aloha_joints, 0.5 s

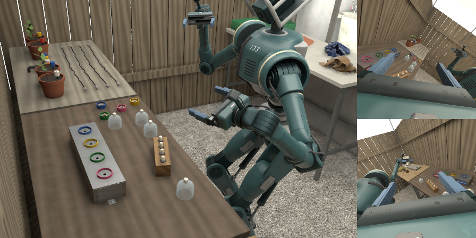R joints 35 32 21 134 -67 84 0, 320 -168 430, 24 97 -7, 96 -24 -10, 110. L joints -9 53 55 103 -51 82 -28, 368 434 359, 63 -78 -7, -72 -61 32, 110. Torso joints 398. Base. Camera 541 1353 825, -9 -86 -50, -100 8 4
[-0.157, 0.927, 0.959, 1.792, -0.891, 1.432, -0.484, 1.00, 0.607, 0.559, 0.374, 2.335, -1.173, 1.467, 0.004, 1.00, 0.398, 0.000, 0.000, 0.000]

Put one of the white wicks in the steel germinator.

[-0.157, 0.926, 0.961, 1.790, -0.890, 1.434, -0.485, 1.00, 0.609, 0.559, 0.372, 2.337, -1.174, 1.466, 0.007, 1.00, 0.398, 0.003, 0.068, 0.119]
